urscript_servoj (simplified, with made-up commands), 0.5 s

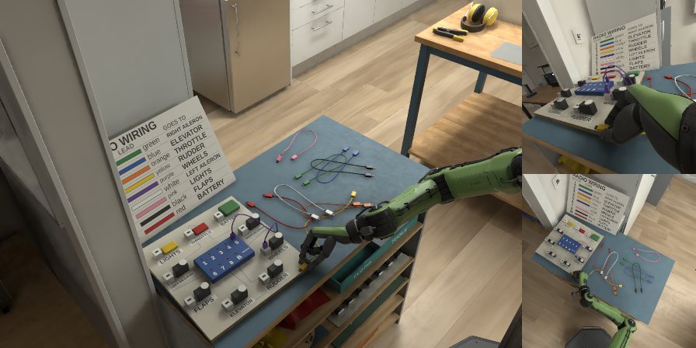R joints -5 45 115 -57 109, 545 -388 907, 73 23 -64, 39 -91 12, 3, tips 15 34 125, 16 60 127, 7 44 75, -10 40 66. Torso joints 663. Base. Camera 975 317 1941, -30 -69 -66, -90 44 -4
servoj([-0.0799, 0.7787, 2.0107, -0.9895, 1.8948])
rq_move(248)
set_thumb([0.015, 0.034, 0.125])
set_index([0.016, 0.060, 0.127])
set_middle([0.007, 0.044, 0.075])
set_ring([-0.010, 0.040, 0.066])
set_torso([0.663])
set_base([0.000, 0.000, 0.0000])

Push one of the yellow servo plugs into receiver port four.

servoj([-0.0772, 0.7936, 2.0334, -1.0104, 1.9047])
rq_move(255)
set_thumb([0.016, 0.045, 0.122])
set_index([0.018, 0.049, 0.122])
set_middle([0.007, 0.044, 0.070])
set_ring([-0.010, 0.040, 0.061])
set_base([0.000, 0.000, 0.0001])
